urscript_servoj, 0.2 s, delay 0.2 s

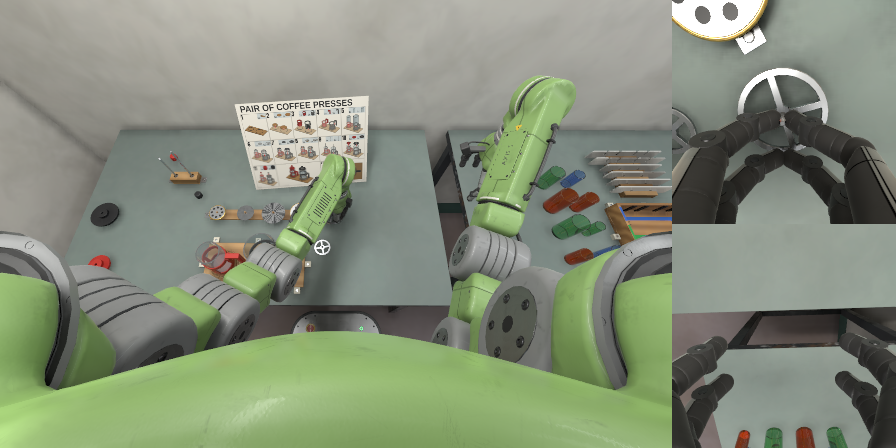R joints 23 -8 78 43 120 148 97, 488 -373 261, 0 0 -100, 100 -1 0, 91, tips 18 -54 147, 18 54 147, -18 53 147, -18 -54 146. L joints -26 15 13 62 144 110 -39, 494 -5 38, 0 0 -100, 86 -50 0, 1, tips 19 7 147, 18 -10 147, -18 -6 146, -18 6 146. Torso joints 834. Base. Head 0 66. Camera 94 -2 857, 40 0 -91, 0 -100 0
servoj([0.4064, -0.1436, 1.3548, 0.7590, 2.0885, 2.5891, 1.6904]) # right
rq_move(70) # right
set_thumb([0.018, -0.054, 0.147]) # right
set_index([0.018, 0.054, 0.147]) # right
set_middle([-0.018, 0.053, 0.147]) # right
set_ring([-0.018, -0.054, 0.146]) # right
servoj([-0.4565, 0.2582, 0.2314, 1.0844, 2.5204, 1.9164, -0.6891]) # left
rq_move(254) # left
set_thumb([0.019, 0.007, 0.147]) # left
set_index([0.018, -0.010, 0.147]) # left
set_middle([-0.018, -0.006, 0.146]) # left
set_ring([-0.018, 0.006, 0.146]) # left
set_torso([0.834])
set_base([0.000, 0.000, 0.0000])
set_head([0.0003, 1.1519])

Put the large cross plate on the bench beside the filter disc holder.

servoj([0.4054, -0.1405, 1.3539, 0.7567, 2.0879, 2.5897, 1.6908]) # right
set_thumb([0.018, -0.054, 0.146]) # right
set_middle([-0.018, 0.054, 0.147]) # right
servoj([-0.4541, 0.2641, 0.2235, 1.0759, 2.5278, 1.9014, -0.6837]) # left
rq_move(255) # left
set_thumb([0.019, -0.002, 0.143]) # left
set_index([0.018, 0.003, 0.141]) # left
set_middle([-0.018, 0.004, 0.141]) # left
set_ring([-0.018, -0.004, 0.141]) # left
set_base([0.000, 0.000, -0.0001])
set_head([0.0007, 1.1504])
